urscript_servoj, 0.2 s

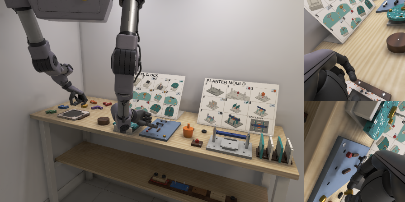R joints -38 -5 67 -110 -54 57, 109 -340 63, -12 -93 -34, 96 -3 -26, 2, tips 15 34 124, 21 57 126, 5 44 67, -12 41 59, -27 39 54. L joints 14 -6 66 30 -76 -69, 437 109 75, -19 -3 -98, -39 92 4, 14, tips 15 -26 108, 23 -66 109, 5 -44 74, -11 -40 66, -27 -38 59. Torso joints 790. Base. Camera -928 -187 511, 95 -12 -28, -12 -99 2
servoj([-0.6550, -0.0954, 1.1764, -1.9122, -0.9468, 0.9879]) # right
rq_move(250) # right
set_thumb([0.015, 0.034, 0.124]) # right
set_index([0.021, 0.057, 0.126]) # right
set_middle([0.005, 0.044, 0.067]) # right
set_ring([-0.012, 0.041, 0.059]) # right
set_little([-0.027, 0.039, 0.054]) # right
servoj([0.2483, -0.1129, 1.1452, 0.5263, -1.3214, -1.1977]) # left
rq_move(218) # left
set_thumb([0.015, -0.026, 0.108]) # left
set_index([0.023, -0.066, 0.109]) # left
set_middle([0.005, -0.044, 0.074]) # left
set_ring([-0.011, -0.040, 0.066]) # left
set_little([-0.027, -0.038, 0.059]) # left
set_torso([0.790])
set_base([0.000, 0.000, 0.0000])

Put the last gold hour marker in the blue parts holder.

servoj([-0.6643, -0.0877, 1.1764, -1.9526, -0.9326, 1.1803]) # right
rq_move(255) # right
set_thumb([0.017, 0.040, 0.123]) # right
set_index([0.021, 0.051, 0.124]) # right
set_ring([-0.012, 0.042, 0.058]) # right
set_index([0.022, -0.067, 0.109]) # left
set_ring([-0.012, -0.040, 0.066]) # left
set_base([0.000, 0.000, 0.0001])
